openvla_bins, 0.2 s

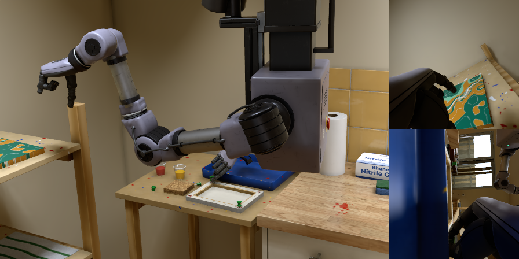R 73 193 2147, -74 67 6, -2 7 -100, 0, tips 16 37 124, 21 56 125, 5 45 63, -12 43 56, -28 40 51. L -389 -91 1474, -26 86 43, 92 36 -15, 59, tips 15 4 124, 25 -97 125, 5 -43 74, -11 -40 66, -27 -38 60. Base. Camera 837, -4 -96 -29

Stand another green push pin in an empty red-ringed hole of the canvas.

128 128 128 128 128 128 0 128 127 128 128 129 128 128 128 128 128 128 128 128 128 128 128 128 128 128 128 128 157 128 128 128 128 128 128 128 128 128 128 128 128 128 128 128 128 128 128
